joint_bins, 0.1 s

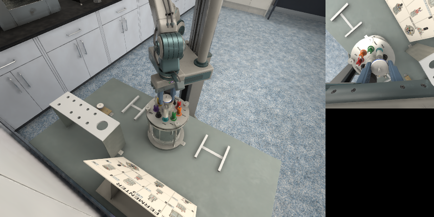R joints -31 29 44 99 -23 61 -11, 280 451 359, 0 0 -100, 100 8 0, 40. Torso joints 591. Base. Camera 471 856 840, -25 -58 -77, -93 37 3

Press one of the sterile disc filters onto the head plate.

128 128 128 129 128 127 128 3 128 128 128 128
